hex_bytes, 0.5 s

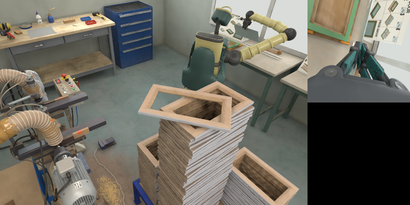R 1072 884 2547, 16 78 60, 71 -52 48, 3. Base. Camera 1153, 0 62 78, 100 0 0

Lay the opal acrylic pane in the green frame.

CBB551A4E69D7CF75FFFF800800800
